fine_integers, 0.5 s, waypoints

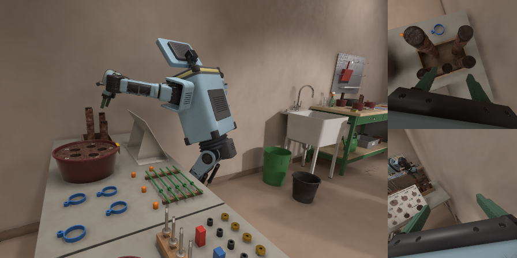R 293 -448 1214, 77 54 -35, 58 -82 0, 110. L 616 311 1048, 31 18 -93, 50 -87 0, 70. Base. Camera -694 1283 1301, 49 -84 -25, -86 -51 4
29285,-44819,121371,-22199,-7037,-15472,11000,61551,31055,104792,-28950,-7762,-5446,6986,0,0,0

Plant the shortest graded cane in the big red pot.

29302,-44847,121349,-22199,-7027,-15463,11000,61684,32423,94339,-28813,-7978,-5637,6986,9,1,-2
